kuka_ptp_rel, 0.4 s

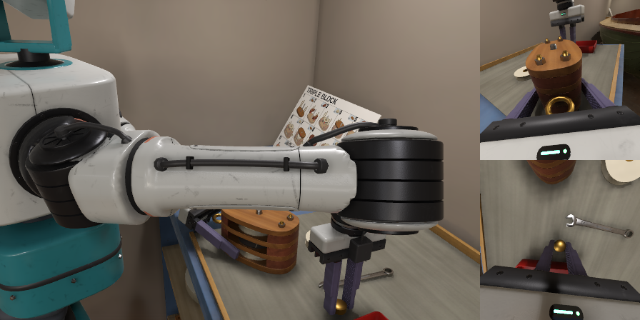R joints 104 56 -125 102 -86 67 -31, 448 -316 30, -1 0 -100, 96 -28 -1, 29. L joints 68 38 -111 101 -124 -11 7, 438 -59 33, 25 -92 -31, -96 -26 0, 98. Torso joints 389. Base. Camera -59 -652 552, 58 72 -38, 79 -62 1

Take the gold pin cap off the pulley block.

R: PTP_REL {A1 -2.12, A2 0.13, A3 1.45, A4 -0.32, A5 -1.25, A6 -0.11, A7 0.29}
R: GRIP(0.0)
L: GRIP(88.2)
